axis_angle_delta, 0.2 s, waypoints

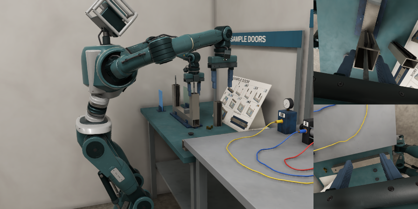R 459 -401 332, 0 0 -100, -100 0 0, 59. L 518 78 205, 0 0 -100, 100 0 0, 43. Base. Camera -104 -1542 546, 23 95 -22, 97 -25 -4

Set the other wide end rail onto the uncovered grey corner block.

right position: 0.0 0.0 0.0
left position: 0.0 0.0 -0.1; gripper: 6.8
